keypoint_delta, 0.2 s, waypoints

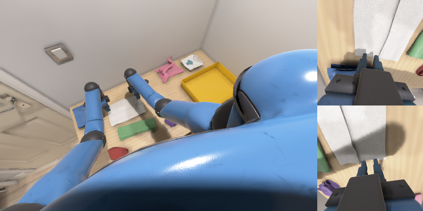R -160 793 475, 4 100 -9, -43 10 90, 22. L -369 793 374, 4 100 -9, 44 -10 -89, 22. Base. Camera 851, 0 89 45, 100 0 0

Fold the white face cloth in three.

R500492500493504517493497517 L500491500493504517493497517 B500500500
